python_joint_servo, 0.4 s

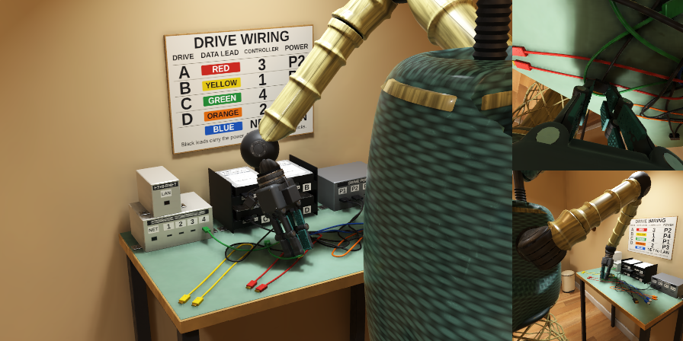R joints 125 10 37 113 -39 -58 39, 537 -22 45, -41 -14 -90, 32 -95 0, 23. Torso joints 596. Base. Camera -493 692 619, 82 -49 -30, -52 -85 -3
arm.servo_j([2.173, 0.172, 0.650, 1.974, -0.685, -1.004, 0.672])
arm.gripper.move(0.023)
torso.move(0.596)
base.move(0.000, 0.000, 0.000)

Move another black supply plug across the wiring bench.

arm.servo_j([2.200, 0.120, 0.689, 2.099, -0.918, -1.050, 0.412])
arm.gripper.move(0.015)
